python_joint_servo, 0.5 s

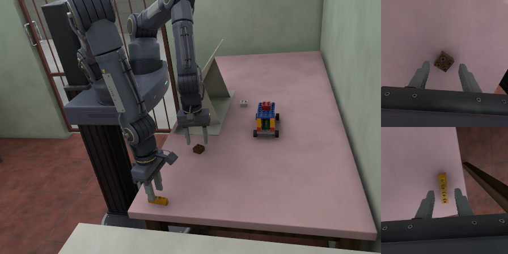R joints 42 41 -12 113 -24 13 -18, 286 -462 786, 0 0 -100, -16 -99 0, 36. L joints -43 81 7 80 -35 40 -8, 354 -186 789, 0 0 -100, -99 -10 0, 53. Torso joints 573. Base. Camera 649 -1120 1417, -27 82 -50, 96 24 -14
right.servo_j([0.730, 0.708, -0.209, 1.969, -0.422, 0.220, -0.310])
right.gripper.move(0.036)
left.servo_j([-0.749, 1.405, 0.126, 1.401, -0.602, 0.690, -0.145])
left.gripper.move(0.053)
torso.move(0.573)
base.move(0.000, 0.000, 0.000)

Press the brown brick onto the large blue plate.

right.servo_j([0.728, 0.709, -0.209, 1.969, -0.422, 0.220, -0.309])
left.servo_j([-0.747, 1.412, 0.126, 1.399, -0.606, 0.687, -0.151])
